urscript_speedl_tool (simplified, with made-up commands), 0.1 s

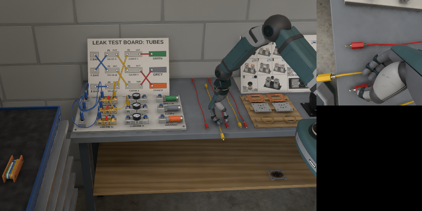R 300 970 1472, 43 80 -41, -58 59 56, 25, tips 15 26 124, 24 67 126, 6 66 125. Base. Camera 1797, 0 52 86, 100 0 0

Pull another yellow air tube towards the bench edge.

speedl(in_tool([0.072, -0.053, 0.037, 0.00, 0.00, 0.00]), a=5)
rq_move(183)
set_thumb([0.000, 0.000, 0.000])
set_index([0.000, 0.000, 0.000])
set_middle([0.000, 0.000, 0.000])
set_base([0.000, 0.000, 0.00])
